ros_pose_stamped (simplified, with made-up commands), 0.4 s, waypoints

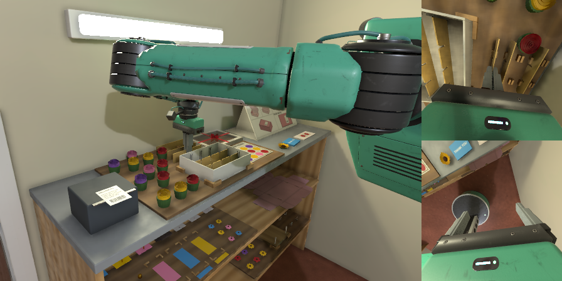R 412 -406 1074, 0 0 -100, 0 -100 0, 110. L 659 205 844, 0 -1 -100, 97 24 0, 1. Base. Camera -106 654 1195, 77 -55 -33, -57 -82 4
right_pose: {position: {x: 0.4121, y: -0.4064, z: 1.0737}, orientation: {x: -1.000, y: 0.000, z: 0.001, w: 0.001}}
right_gripper: {position: 0.1100}
left_pose: {position: {x: 0.6588, y: 0.2050, z: 0.8439}, orientation: {x: 0.618, y: 0.786, z: -0.004, w: 0.002}}
left_gripper: {position: 0.0013}
base: {forward: 0.0000, left: 0.0000, turn_left: 0.000}

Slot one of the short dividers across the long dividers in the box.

right_pose: {position: {x: 0.4122, y: -0.4062, z: 1.0737}, orientation: {x: -1.000, y: 0.000, z: 0.001, w: 0.001}}
left_pose: {position: {x: 0.6585, y: 0.2048, z: 0.8480}, orientation: {x: 0.618, y: 0.786, z: -0.004, w: 0.002}}
left_gripper: {position: 0.0003}
